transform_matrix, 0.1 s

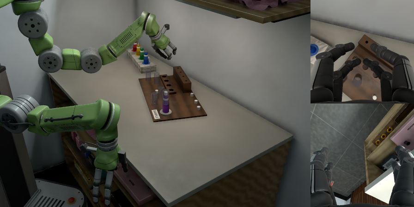R 581 -235 841, 0 0 -100, 0 100 0, 126, tips 18 -74 147, 18 74 147, -18 74 147, -18 -74 147. L 557 579 953, 27 54 -80, 89 -45 -1, 30, tips 18 23 147, 18 -23 147, -18 -10 146, -18 10 147. Base. Camera 920 -891 1556, -25 83 -51, 96 28 -1
right matrix: -1.000 0.000 -0.001 0.581 0.000 1.000 -0.002 -0.235 0.001 -0.002 -1.000 0.841; gripper: 0.126; thumb: 0.018 -0.074 0.147; index: 0.018 0.074 0.147; middle: -0.018 0.074 0.147; ring: -0.018 -0.074 0.147
left matrix: 0.363 0.892 0.269 0.557 0.709 -0.452 0.542 0.579 0.605 -0.005 -0.796 0.953; gripper: 0.030; thumb: 0.018 0.023 0.147; index: 0.018 -0.023 0.147; middle: -0.018 -0.010 0.146; ring: -0.018 0.010 0.147
base: 0.000 0.000 0.000

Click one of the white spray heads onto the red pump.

right matrix: -1.000 0.000 -0.001 0.581 0.000 1.000 0.000 -0.236 0.001 0.000 -1.000 0.840
left matrix: 0.342 0.904 0.256 0.601 0.722 -0.427 0.544 0.543 0.601 -0.001 -0.799 0.946; gripper: 0.031
